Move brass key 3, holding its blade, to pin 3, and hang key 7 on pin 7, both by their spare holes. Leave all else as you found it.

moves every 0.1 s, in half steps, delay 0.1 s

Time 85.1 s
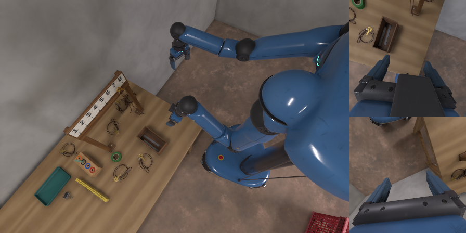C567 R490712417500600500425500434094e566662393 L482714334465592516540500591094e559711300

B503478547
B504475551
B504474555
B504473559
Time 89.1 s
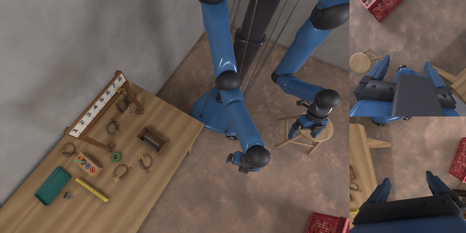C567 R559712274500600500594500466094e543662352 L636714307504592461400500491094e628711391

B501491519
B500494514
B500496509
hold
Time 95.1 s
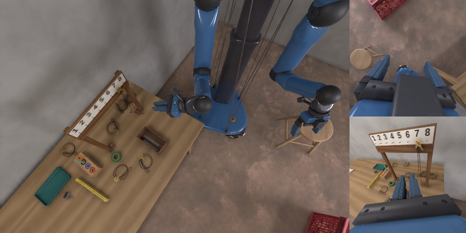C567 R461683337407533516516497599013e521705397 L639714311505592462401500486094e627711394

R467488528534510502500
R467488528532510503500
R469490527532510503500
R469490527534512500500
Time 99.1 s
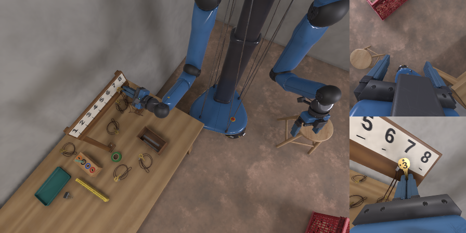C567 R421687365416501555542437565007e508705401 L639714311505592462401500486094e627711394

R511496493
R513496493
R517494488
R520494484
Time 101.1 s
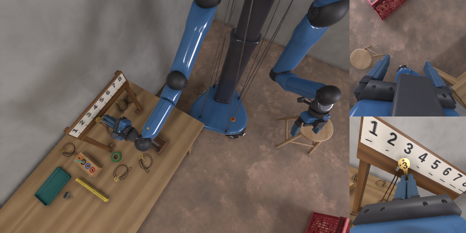C567 R402687326416504554540437567007e489673364 L639714311505592462401500486094e627711394

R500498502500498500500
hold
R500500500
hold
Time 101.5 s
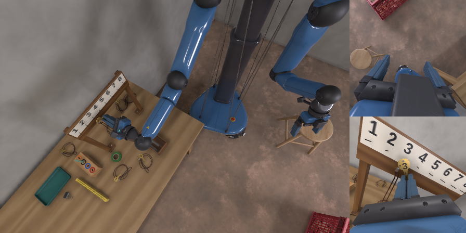C567 R402687326416504554539437567007e489674365 L639714311505592462401500486094e627711394

hold
hold
hold
hold
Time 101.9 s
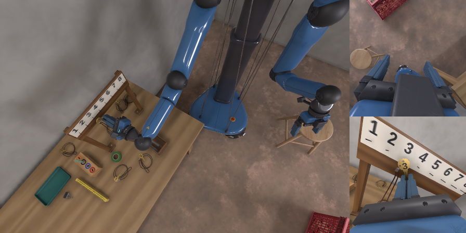C567 R402687326416504554539437567007e489674365 L639714311505592462401500486094e627711394

hold
hold
hold
hold
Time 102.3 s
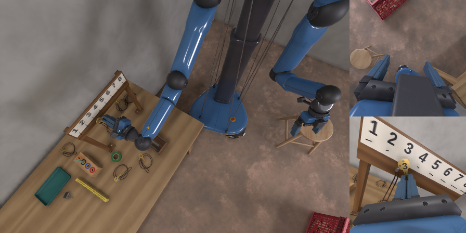C567 R402687326416504554539437567007e489674365 L639714311505592462401500486094e627711394

hold
hold
hold
hold
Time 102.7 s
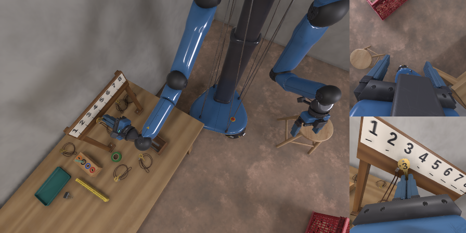C567 R402687326416504554539437567007e489674365 L639714311505592462401500486094e627711394

hold
hold
hold
hold
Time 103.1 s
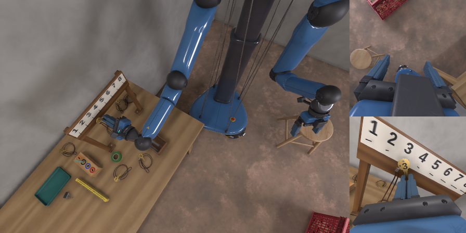C567 R402687326416504554539437567007e489674365 L639714311505592462401500486094e627711394

R500498500500502498500
R500498502495504492500
R498498502491506487500
R496500502492506485500
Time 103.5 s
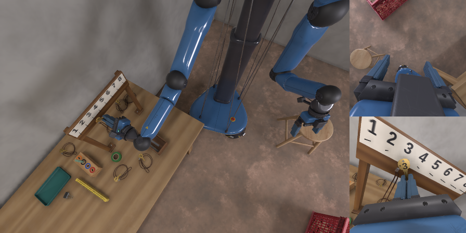C567 R402686326418511556538437568007e488673364 L639714311505592462401500486094e627711394

R498500502495504488500
R498500502495504494500
R496500504498502498500
R496500504
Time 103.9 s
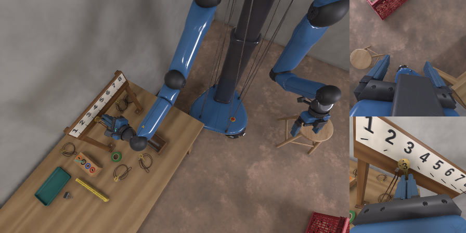C567 R401687327420517557536437569007e487671363 L639714311505592462401500486094e627711394

R496502504
R494500505
R492502505
R491502507
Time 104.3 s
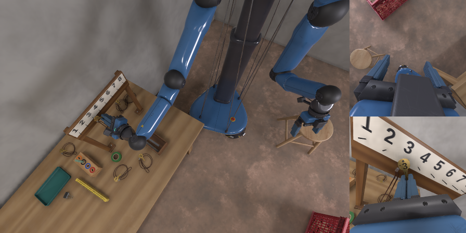C567 R400687328420517557536437569007e487671363 L639714311505592462401500486094e627711394

R489500507
R491500507
R494500505
R496500502
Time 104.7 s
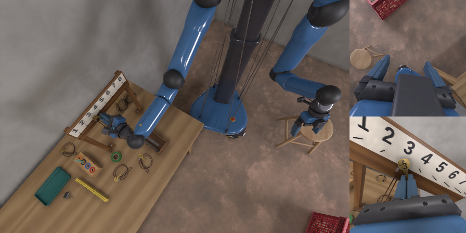C567 R398687329420517557536437569007e486671364 L639714311505592462401500486094e627711394

hold
hold
hold
hold
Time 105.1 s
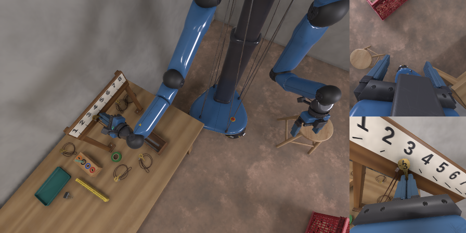C567 R398687329420517557536437569007e485671364 L639714311505592462401500486094e627711394

hold
hold
hold
hold
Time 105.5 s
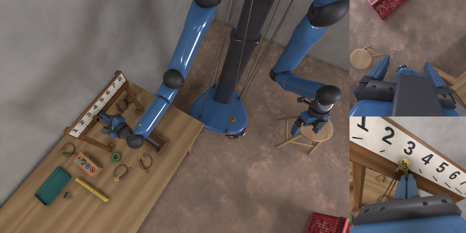C567 R398687329420517557536437569007e485671364 L639714311505592462401500486094e627711394

hold
hold
hold
R500500502500500500510
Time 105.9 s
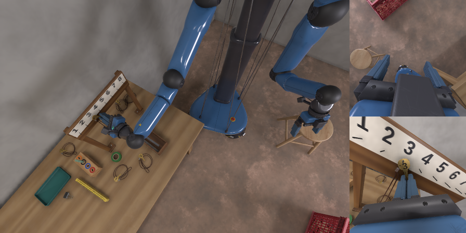C567 R398687329420517557536437569007e485671364 L639714311505592462401500486094e627711394

R500500502500500500506
hold
hold
hold
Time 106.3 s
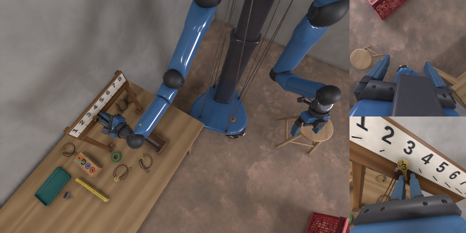C567 R398688329420517557536437569017e485671364 L639714311505592462401500486094e627711394

hold
hold
hold
hold
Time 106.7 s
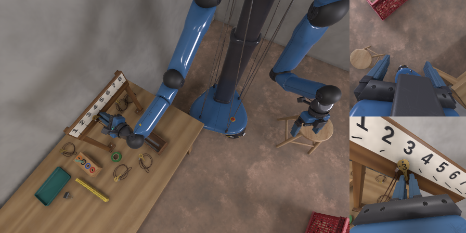C567 R398687329420517557536437569013e485671364 L639714311505592462401500486094e627711394

R513500491
R526500483
R534500478494498501500
R536500476488498501500
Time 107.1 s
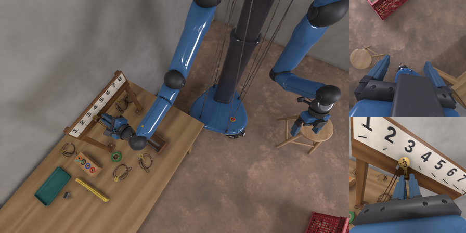C567 R402688326419518556535438570013e488672363 L639714311505592462401500486094e627711394

R540504476482496504500
R544510475474494505500
R551522487468494503500
R554534498466494502500
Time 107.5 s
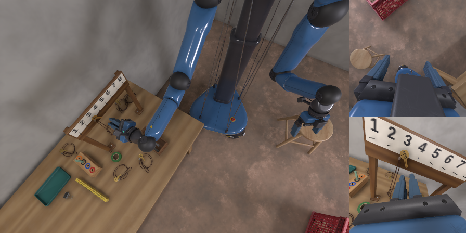C567 R412690321417526549534454582013e495678365 L639714310505592462401500486094e627711394

R550550521466498500500
R541562544466502498500
R534572559467506493500
R531576567469508491500
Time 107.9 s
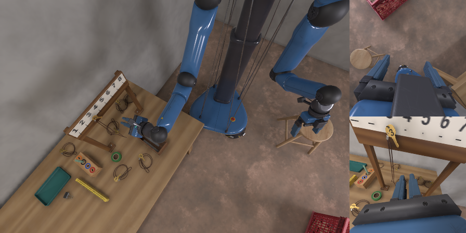C567 R421702328417538541533474591013e501689375 L639714310505592462401500486094e627711394

R530576569471510489500
R530574569473512489500
R531572567474514487500
R532572571476516484500
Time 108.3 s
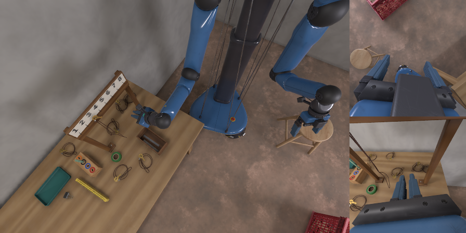C567 R429721345426556537540493591013e507702394 L639714311505592462401500486094e627711394

R530570575476518484500
R528566577476520484500
R527560580478522484500
R525552580480524486500
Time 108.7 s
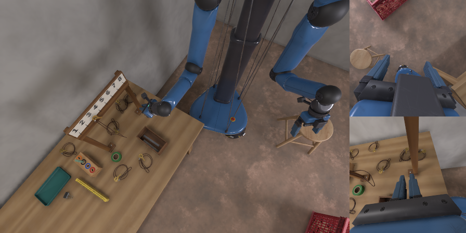C567 R435736363439571535553504585013e512708409 L639714311505592462401500486094e627711394

R522544576480526486500
R518538575480528486500
R516532571481528488500
R513528569481528490500
